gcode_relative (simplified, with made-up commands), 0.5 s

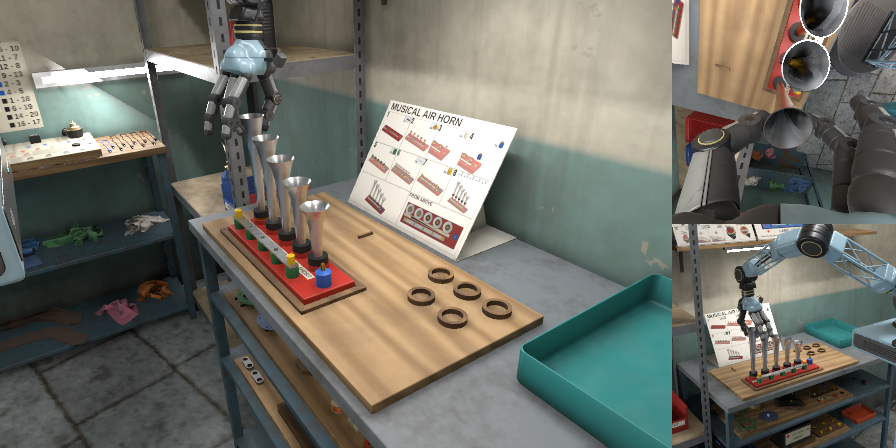R 635 426 277, -8 -2 -100, -96 -28 8, 41, tips 0 -30 175, 30 94 176, 0 34 179, -30 95 176. Base. Camera 210 -593 523, 48 77 -42, 84 -54 -4

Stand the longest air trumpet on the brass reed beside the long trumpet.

G91 G1 X-2.4 Y-2.2 Z9.2 A0.3 B-1.1 C35.9 S58.6
M100 (thumb) 0.0 -10.5 0.1
M100 (index) 0.0 26.2 -15.9
M100 (middle) 0.0 8.1 -0.3
M100 (ring) 0.0 23.5 -14.0
